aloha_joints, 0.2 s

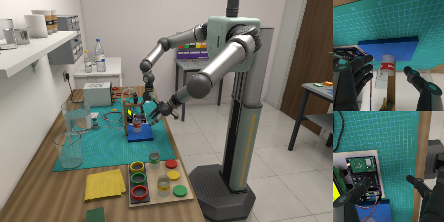R joints 70 36 -98 92 -70 -17 -35, 489 -185 56, 0 0 -100, -100 2 0, 80, tips 0 -49 145, 23 102 129, 0 48 147, -23 103 129. L joints 63 33 -117 114 2 -68 11, 492 37 95, 69 -18 -70, 24 97 -1, 69, tips 0 44 145, 23 -42 146, 0 -43 147, -23 -43 146. Torso joints 813. Base. Camera 613 1211 710, -16 -89 -42, -99 17 1
[1.102, 0.568, -2.036, 1.992, 0.031, -1.186, 0.196, 0.55, 0.000, 0.044, 0.145, 0.023, -0.042, 0.146, 0.000, -0.043, 0.147, -0.023, -0.043, 0.146, 1.214, 0.622, -1.713, 1.603, -1.220, -0.299, -0.605, 0.63, 0.000, -0.049, 0.145, 0.023, 0.102, 0.129, 0.000, 0.048, 0.147, -0.023, 0.103, 0.129, 0.813, 0.000, 0.000, 0.000]

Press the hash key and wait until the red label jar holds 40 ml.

[1.102, 0.568, -2.036, 1.992, 0.031, -1.185, 0.196, 0.55, 0.000, 0.044, 0.145, 0.023, -0.042, 0.146, 0.000, -0.043, 0.147, -0.023, -0.042, 0.146, 1.203, 0.616, -1.718, 1.588, -1.206, -0.303, -0.616, 0.63, 0.000, -0.050, 0.145, 0.023, 0.102, 0.129, 0.000, 0.048, 0.147, -0.023, 0.103, 0.129, 0.813, 0.000, 0.000, 0.000]
